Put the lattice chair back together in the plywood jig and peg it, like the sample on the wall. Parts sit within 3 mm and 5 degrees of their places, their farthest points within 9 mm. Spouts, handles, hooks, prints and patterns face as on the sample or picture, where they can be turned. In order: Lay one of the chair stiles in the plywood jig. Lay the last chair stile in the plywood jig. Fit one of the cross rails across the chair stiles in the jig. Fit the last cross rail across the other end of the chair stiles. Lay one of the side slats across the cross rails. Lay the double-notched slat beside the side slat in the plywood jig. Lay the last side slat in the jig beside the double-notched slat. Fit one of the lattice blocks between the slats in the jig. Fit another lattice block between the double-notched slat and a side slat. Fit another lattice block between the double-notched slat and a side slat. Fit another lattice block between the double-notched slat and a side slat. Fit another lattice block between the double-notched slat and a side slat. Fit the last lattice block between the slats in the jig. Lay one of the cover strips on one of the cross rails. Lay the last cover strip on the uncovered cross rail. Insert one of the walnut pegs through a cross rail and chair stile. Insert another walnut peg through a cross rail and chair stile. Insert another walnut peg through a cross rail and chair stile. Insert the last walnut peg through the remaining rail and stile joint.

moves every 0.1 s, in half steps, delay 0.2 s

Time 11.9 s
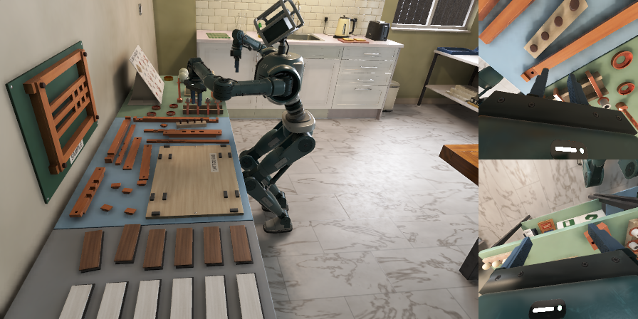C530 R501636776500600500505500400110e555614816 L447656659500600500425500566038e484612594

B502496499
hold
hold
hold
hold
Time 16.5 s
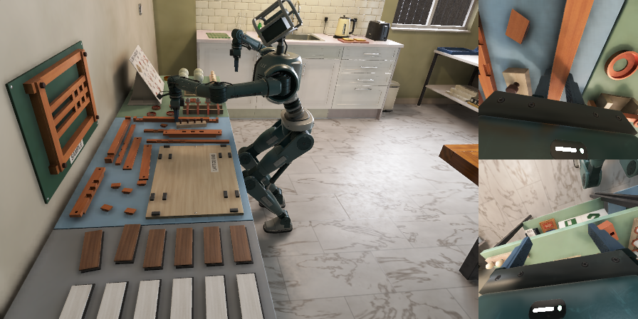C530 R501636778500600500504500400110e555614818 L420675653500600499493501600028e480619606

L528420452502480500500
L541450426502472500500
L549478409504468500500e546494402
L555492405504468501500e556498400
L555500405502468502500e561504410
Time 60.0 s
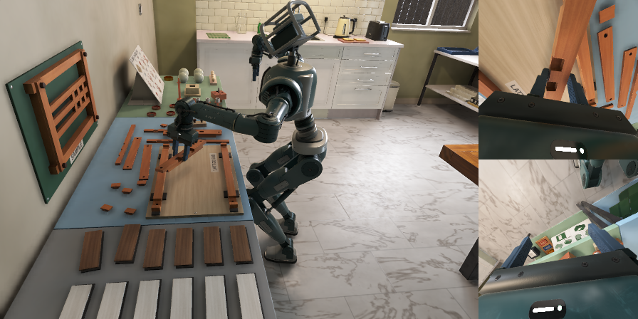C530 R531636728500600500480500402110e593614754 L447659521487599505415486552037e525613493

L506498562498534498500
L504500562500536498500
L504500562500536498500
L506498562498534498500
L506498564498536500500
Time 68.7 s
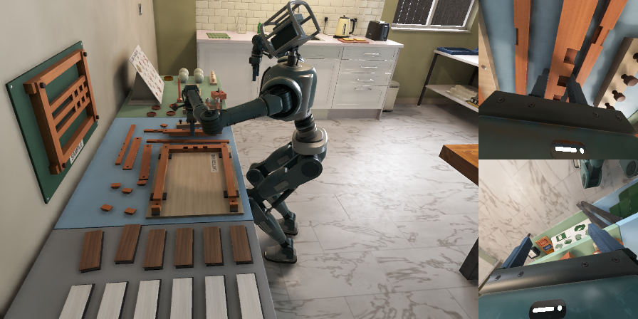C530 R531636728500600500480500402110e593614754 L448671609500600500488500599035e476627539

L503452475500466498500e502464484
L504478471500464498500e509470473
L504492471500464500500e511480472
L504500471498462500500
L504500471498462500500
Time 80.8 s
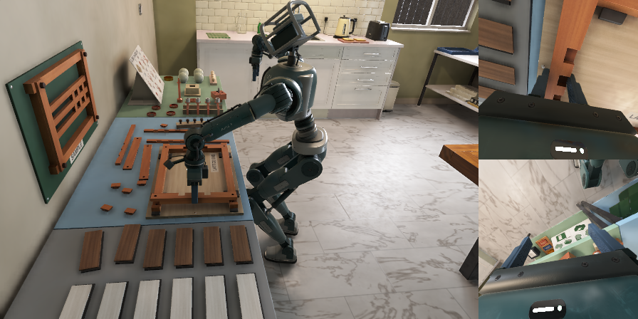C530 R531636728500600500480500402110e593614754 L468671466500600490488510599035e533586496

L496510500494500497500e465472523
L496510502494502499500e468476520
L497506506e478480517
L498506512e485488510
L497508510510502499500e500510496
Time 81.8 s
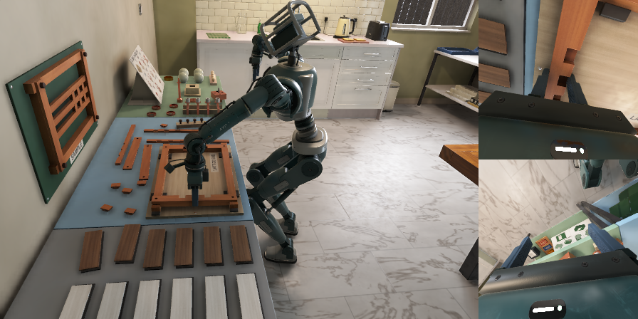C530 R531636728500600500480500402110e593614754 L467674466498600497488503599035e527584498

hold
hold
hold
L504500503
L506486503
L506470503503500494500
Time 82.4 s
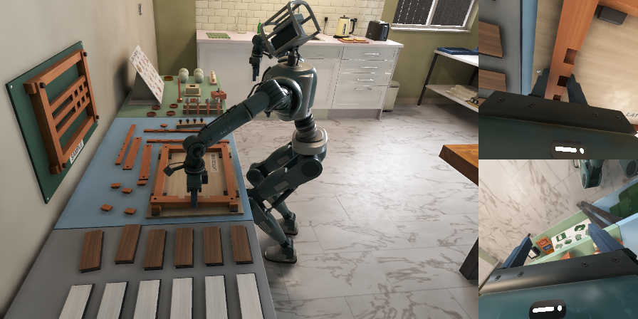C530 R531636728500600500480500402110e593614754 L467675467498600501488499599035e527585498

L502460504508500497500
L500474504514500498500
L502490504518500496500
L502500502512500497500
hold
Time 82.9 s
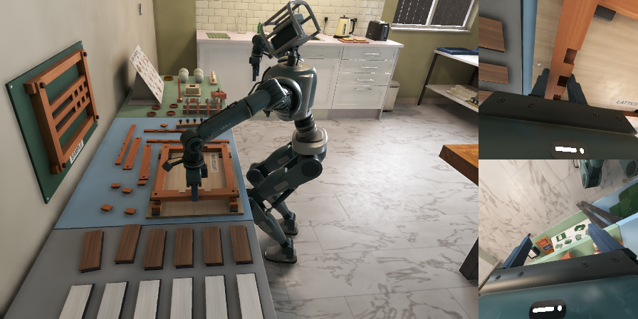C530 R531636728500600500480500402110e593614754 L468668468503599510488490599035e527586497

hold
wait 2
L502508500
L502514500
L500512500
L496506499
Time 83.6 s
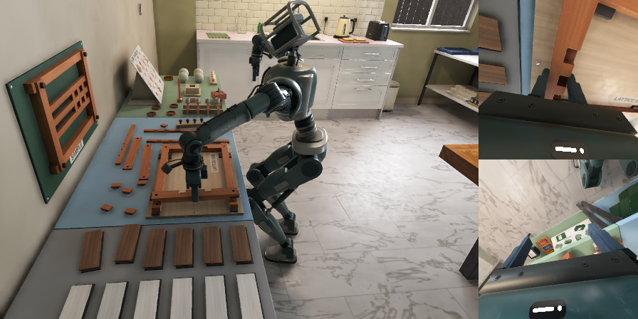C530 R531636728500600500480500402110e593614754 L468670468503599512488489599035e527587497

L496506499502500504500
L498510500507500505500
L500510502509500505500
L502510500506500501500
L501506494
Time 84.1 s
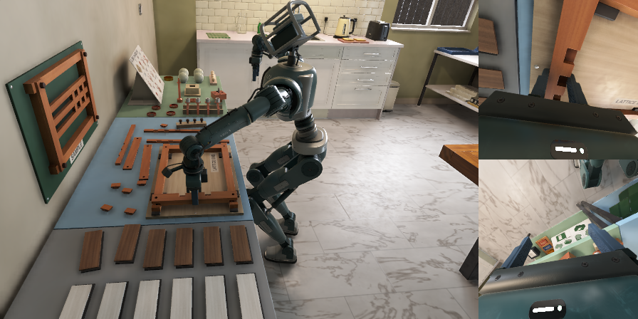C530 R531636728500600500480500402110e593614754 L468673467501599515488485598035e527590496

L503504492
L501504494490500499500
L500508496480500498500
L500512498477500497500
L500512500482500498500
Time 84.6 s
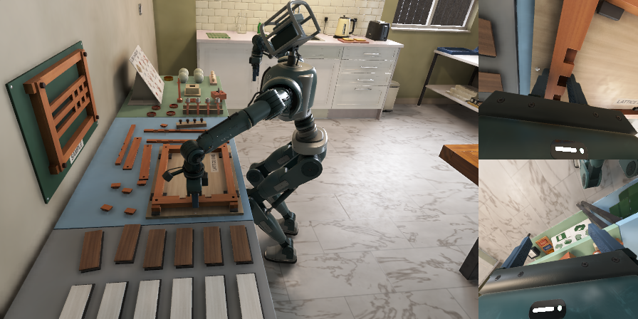C530 R531636728500600500480500402110e593614754 L468675466501600509488491599035e527589496

L500506502490500499500
hold
hold
L500500500
hold
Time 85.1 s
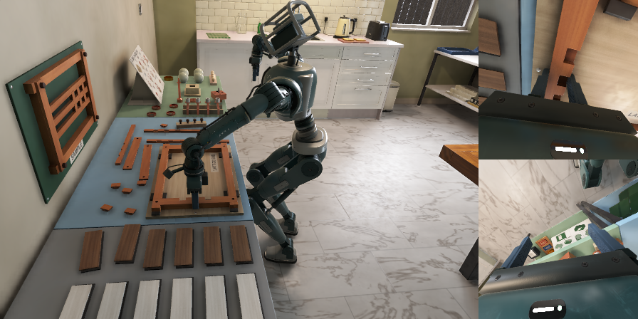C530 R531636728500600500481500402110e593614754 L468676466502600501488499599035e526586497

hold
L500500500500500500510
L500500500500500500507
hold
hold
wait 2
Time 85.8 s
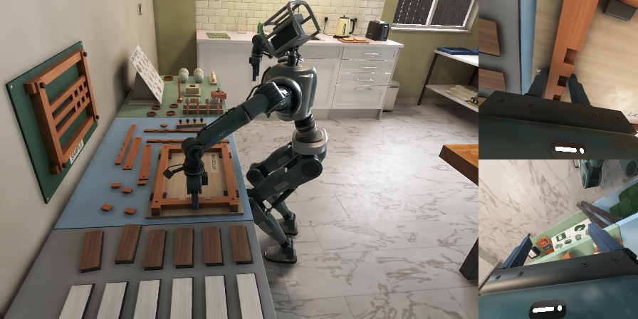C530 R531636728500600500480500402110e593614754 L468676466502600501488499599042e526587497

L500484500e497486506
L500464502
L500440504500508500500
L499426508500518500500
L498446516500526500500
L497476523500534500487
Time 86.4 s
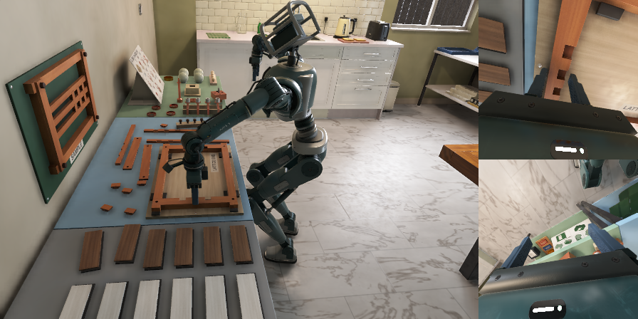C530 R531636728500600500480500402110e593614754 L468667467502600501492499600042e528580500

L495494523502536500500
L495498525502538500500
L495502527500538500500
L495502525500536500500
L495500525502536500500e502496502
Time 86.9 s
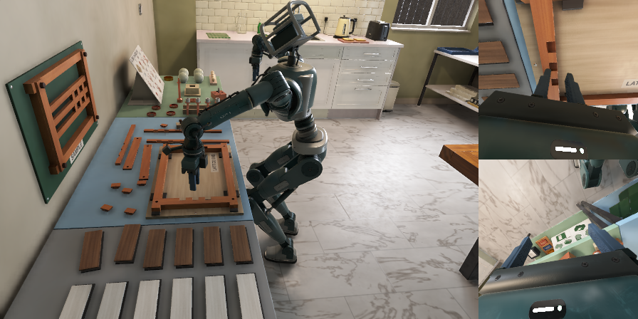C530 R531636728500600500480500402110e593614754 L467661473502600501525499597029e531578500

L495500527502538500500
L495500525500538500500
L495500525500536500500
L495500525500536500500
L495500527502536500500
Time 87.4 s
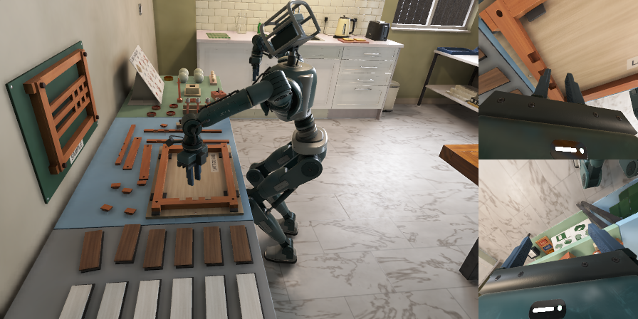C530 R531636728500600500481500402110e593614754 L465661480502600500558499582029e531578500

L495500527502536500500
L495500525500536500500
L497500525500538500500
L495500525502538500500
L495500527502536500500
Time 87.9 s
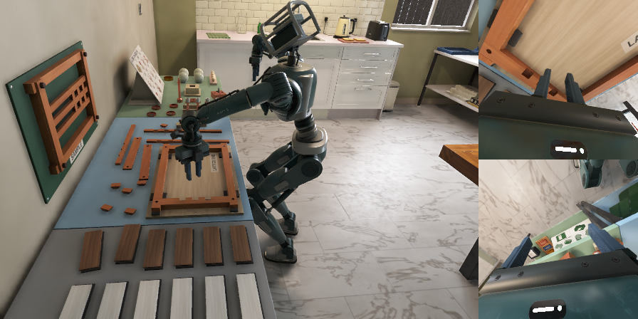C530 R531636728500600500480500402110e593614754 L464661487502600500582498557029e532579499

L495502525500536500500e498500500
L495500525500538502500e498498500
L495500525500536500500
L495500527502536500500
L495502527502536500500
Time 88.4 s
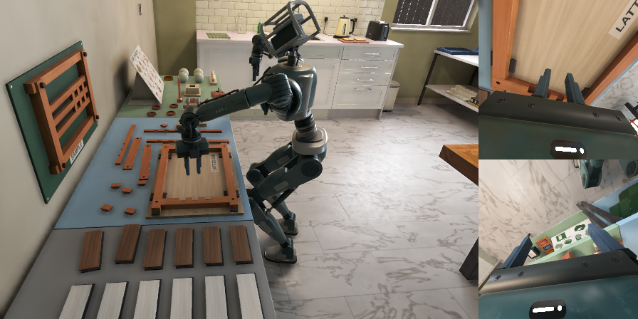C530 R531636728500600500480500402110e593614754 L463661494501600500597499524029e532579499

L495500525500536500500
L495500525500538500500
L495500525500538500500
L495500525502536500500
L495500527502536500500
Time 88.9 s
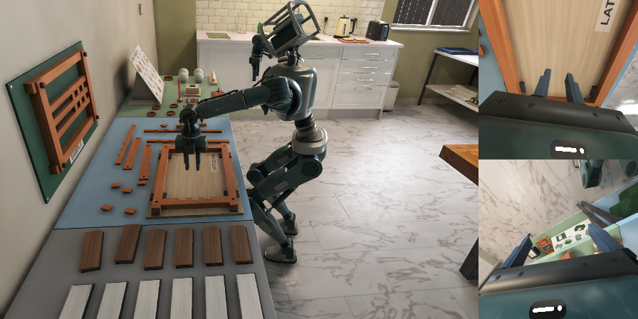C530 R531636728500600500480500402110e593614754 L461661502502600500599499485029e532582498

L495500527500538500500
L495500525500538500500
L495500525500536500500e494504501
L495502527500536500500
L495500527502536500500
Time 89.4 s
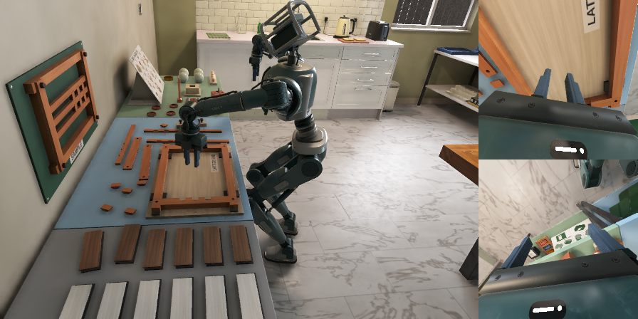C530 R531636728500600500481500402110e593614754 L460661509502600500587499451029e530584497

L495500525502536500500
L495500525500538502500
L495500525500538500500
L495500525500536500500
L495500525500536500500
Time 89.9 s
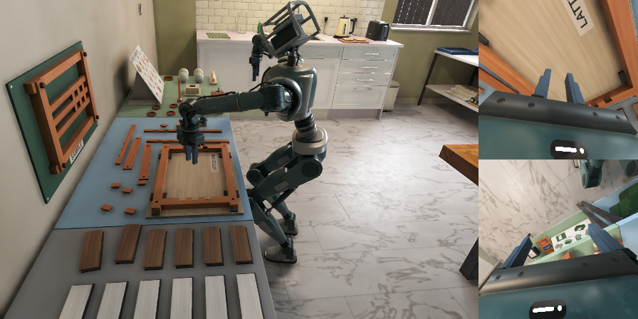C530 R531636728500600500480500402110e593614754 L459661516501600500567500426029e528588496

L495500527502536500500
L495500527502538500500
L495500527500538500500e486500504
L495500525500536500500e487494506
L493500525500536500500e487494506
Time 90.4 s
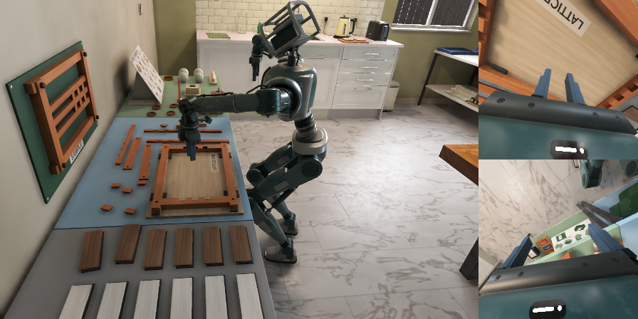C530 R531636728500600500481500402110e593614754 L457661523501600501537500407029e525589497

L493500527500538500500e487494506
L495500525500534500500e487492508
L498500514502520500500
hold
hold
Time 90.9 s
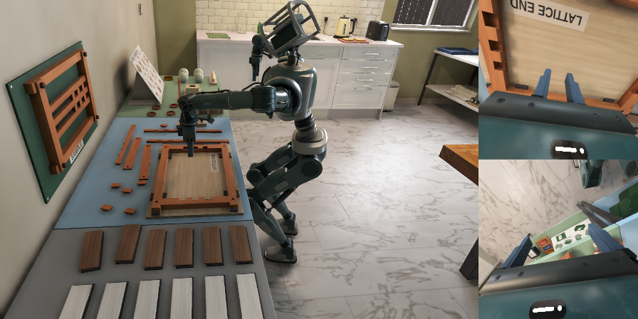C530 R531636728500600500481500402110e593614754 L456661529501600500505500400029e521588499

hold
L498500512500516500500
L495500523500532502500
L495500527500538502500
L495500527500538500500
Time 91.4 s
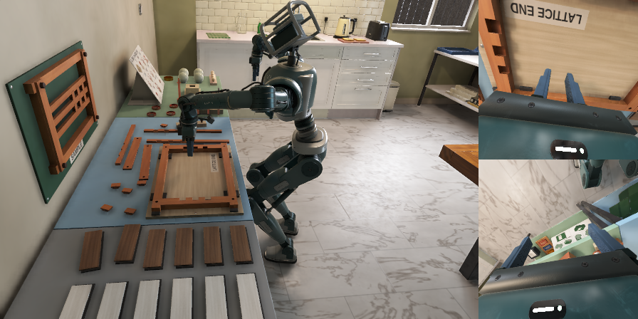C530 R531636728500600500480500402110e593614754 L455661532501600501492501400029e520587499

L495502525500538500500
L495502525500536500500
L495500525500536500500
L495500527500538500500
L495500527502538500500
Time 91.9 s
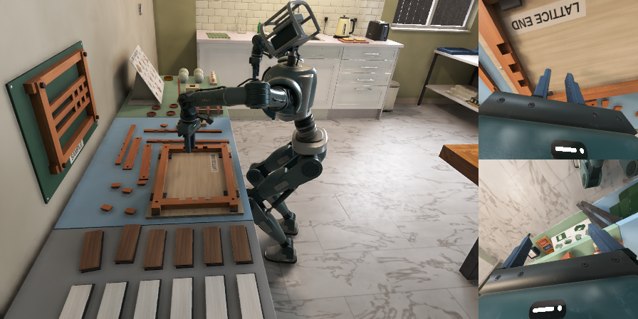C530 R531636728500600500480500402110e593614754 L454661538501600500461501408029e515585502

L495500527502536500500
L495500525500536500500
L495500525500536500500
L495500527500536500500
L495500527500538500500
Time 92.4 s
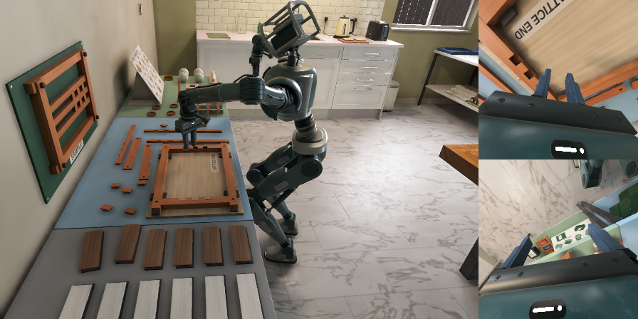C530 R531636728500600500481500402110e593614754 L453661545501600500431501428029e511583506

L495500527500538500500
L495500525502536500500
L495500525502536500500
L495500525500538502500
L495502525500538502500
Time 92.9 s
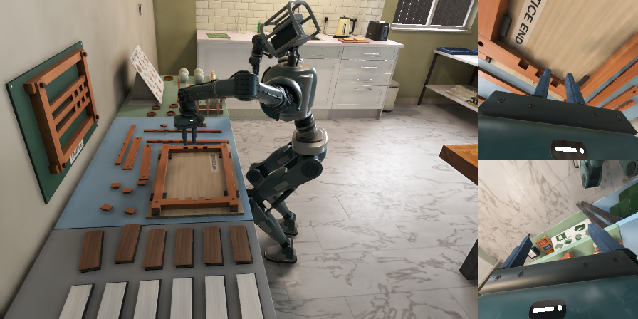C530 R531636728500600500481500402110e593614754 L451661553501600501410501456029e506581509

L495500527500536500500
L495500527500536500500
L495500525500536500500
L495500525500536500500
L495500525500538500500
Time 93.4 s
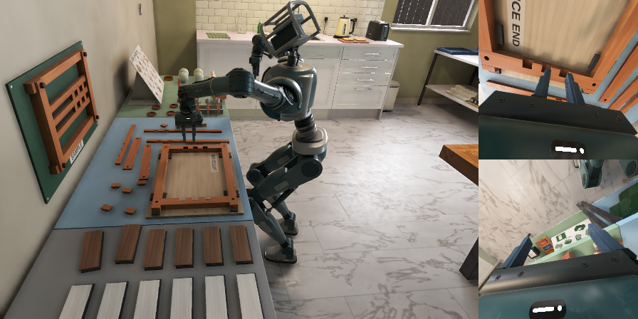C530 R531636728500600500480500402110e593614754 L450661560500600500400500494029e502580513

L495500527502538500500
L495500527502536500500
L495500525500536500500
L495500525500536500500
L495500527500536500500
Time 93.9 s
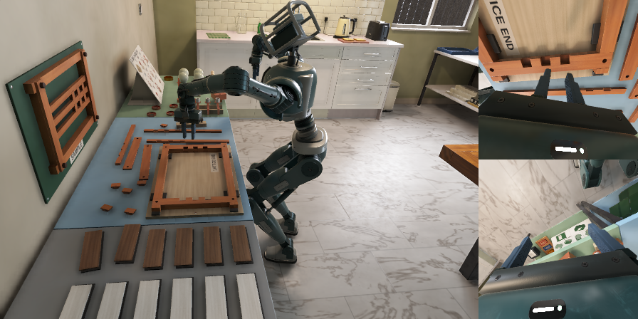C530 R531636728500600500480500402110e593614754 L449661567501600501403500526029e498580517

L495500527500538500500
L495500527500538500500
L495500525500536502500
L495502525502536502500
L495502525502538500500
